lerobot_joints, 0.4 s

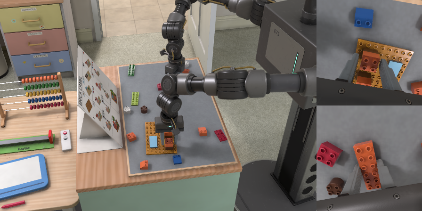R joints 94 60 -120 115 -65 -9 15, 413 -411 829, 0 0 -100, -80 -60 0, 31. L joints 93 -14 -124 53 -63 23 54, 595 -16 854, 0 0 -100, 96 -29 0, 42. Torso joints 730. Base. Camera 1001 1051 2035, -24 -72 -65, -94 34 -2
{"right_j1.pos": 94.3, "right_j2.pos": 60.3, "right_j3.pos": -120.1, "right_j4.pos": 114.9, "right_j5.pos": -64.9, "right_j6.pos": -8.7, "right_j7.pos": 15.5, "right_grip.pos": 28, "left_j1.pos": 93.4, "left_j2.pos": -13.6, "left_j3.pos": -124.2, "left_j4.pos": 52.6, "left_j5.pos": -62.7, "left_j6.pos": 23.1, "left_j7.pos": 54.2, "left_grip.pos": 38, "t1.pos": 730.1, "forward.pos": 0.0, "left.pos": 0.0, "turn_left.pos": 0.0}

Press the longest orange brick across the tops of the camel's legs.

{"right_j1.pos": 97.5, "right_j2.pos": 56.7, "right_j3.pos": -117.4, "right_j4.pos": 117.4, "right_j5.pos": -69.3, "right_j6.pos": -5.8, "right_j7.pos": 26.4, "right_grip.pos": 0, "left_j1.pos": 97.3, "left_j2.pos": -9.9, "left_j3.pos": -119.3, "left_j4.pos": 61.8, "left_j5.pos": -65.6, "left_j6.pos": 20.4, "left_j7.pos": 58.6, "left_grip.pos": 38, "t1.pos": 730.1, "forward.pos": 0.0, "left.pos": 0.0, "turn_left.pos": 0.0}
